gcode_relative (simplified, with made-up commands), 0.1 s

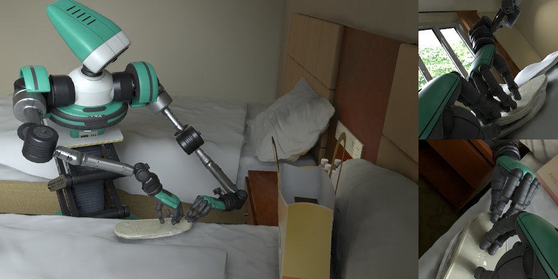R 515 151 31, -2 -4 -100, 33 94 -5, 23, tips 15 28 124, 24 66 125, 7 66 125, -10 40 66, -21 39 60. L 536 226 33, 7 -82 -57, -5 57 -82, 0, tips 15 -34 124, 24 -46 124, 6 -46 125, -10 -43 56, -22 -42 51. Camera 1709 -419 819, -81 49 -34, 50 86 5

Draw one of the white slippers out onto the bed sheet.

T1 G91 G1 X-0.6 Y-0.5 Z-0.9 A0.0 B0.0 C0.0 S23.5
